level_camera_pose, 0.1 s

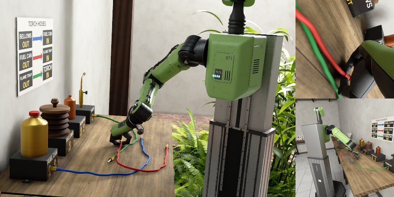R -93 556 1586, 6 87 49, -100 4 6, 1, tips 16 32 108, 19 52 108, 7 44 65, -10 41 57. Base. Camera 558, 1 21 98, 100 -6 0
R477639646506587549400504506001t500500500i500500500m500500500r500500500 B500500500

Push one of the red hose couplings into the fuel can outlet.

R476636645505584554400507499000t502509494i503486492m500501498r500501498
